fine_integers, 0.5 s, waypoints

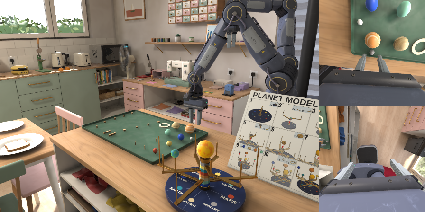R 353 -132 1247, 0 0 -100, 0 -100 0, 110. L 417 284 898, 0 0 -100, 97 -22 0, 34. Base. Camera 37 1325 1317, 47 -84 -29, -88 -48 -3
35319,-13208,124732,-31415,3,29,11000,41729,28360,89818,24564,19574,-18,3381,0,0,0

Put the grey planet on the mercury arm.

35382,-13190,124712,-31415,4,17,11000,41726,28619,85888,24610,19452,31,3381,11,2,0
